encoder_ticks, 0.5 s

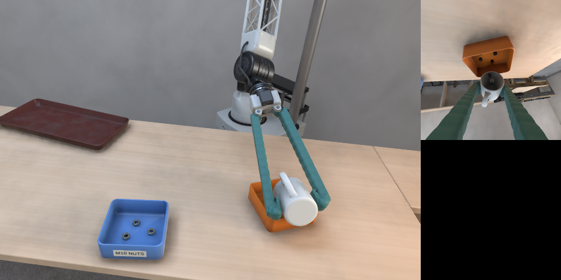R joints -41 20 126 -40 -33 40, 684 731 105, 39 80 -45, -81 53 25, 80. Torso joints 175. Camera 1195 986 602, -56 -63 -54, -77 63 7
1583,2272,3478,1593,1671,2507,80,175

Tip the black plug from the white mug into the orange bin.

1606,2282,3496,1607,1600,2655,71,175
